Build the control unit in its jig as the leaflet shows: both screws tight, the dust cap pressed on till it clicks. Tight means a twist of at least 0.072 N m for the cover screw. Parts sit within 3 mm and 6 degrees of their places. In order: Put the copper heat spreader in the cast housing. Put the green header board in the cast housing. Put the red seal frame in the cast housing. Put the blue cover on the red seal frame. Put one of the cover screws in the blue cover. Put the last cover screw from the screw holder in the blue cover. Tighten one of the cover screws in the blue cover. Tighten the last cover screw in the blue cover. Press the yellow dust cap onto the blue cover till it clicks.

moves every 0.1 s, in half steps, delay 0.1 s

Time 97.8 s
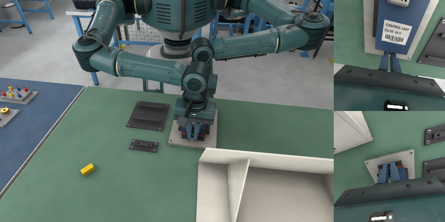C543 R516630360500600500409500542008e445570386 L523629392500600500409500542008e597564398

R498504500500518500505 L500502498500518500505
R502504498500436502500 L496502500500436498500
R504504498500400502500 L494502503500398498500
R504504496500392502500 L494502501500390500500
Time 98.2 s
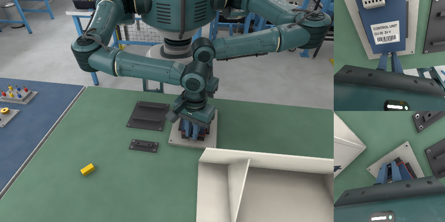C543 R515630360500600500411500546013e445570386 L523629392500600500411500546013e597565398

R504504496500390502500 L494502499500390500500
R504504498498404500487 L496502496500406500487
R500504500498482500500 L500502498500484500500
R494504499500566500500 L504502500500566500500
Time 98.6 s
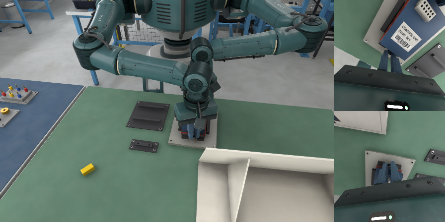C543 R517630360500600500405500470008e446569386 L522629393500600500405500470009e596568398

R494504499500604500500 L506502499500602500500
R494504501500610500500 L506502497500610500500
R494504503500612498500 L504502498500612500500
R494504503500596500514 L504502498500594500514
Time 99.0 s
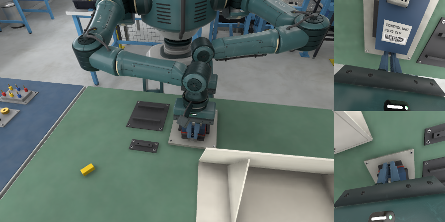C543 R516630360500600500409500542008e445570386 L523629392500600500410500543008e597565398

R498504500500518500505 L500502500502516500505
R502504498500436500500 L496502502502436500500
R504504498500400502500 L494502503500398500500e494506499
R504504496500392502500 L496502500500390500500
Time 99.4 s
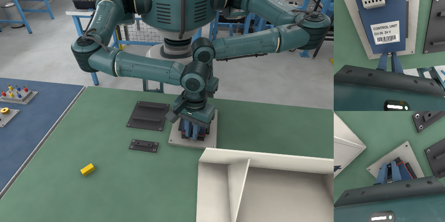C543 R515630360500600500411500546013e445570387 L523629392500600500411500546013e597565398

R504504496500390500500 L496502500500390500500
R504504500498406500487 L496502500502406500487
R502504500498484500500 L498502500502484500500
R496504498500566500500 L502502500500566500500
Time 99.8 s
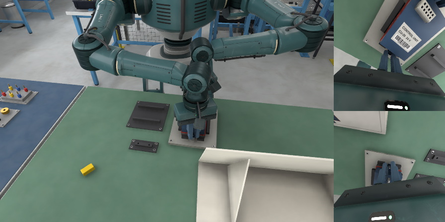C543 R517630360500600500405500469008e446569386 L522629392500600500405500469008e596567398

R494504499500602500500 L504502500500604500500
R494504499500608500500 L504502498500610500500
R494504501500602500500 L504502498500600502500
R496504502500586500500 L502502498500584502500
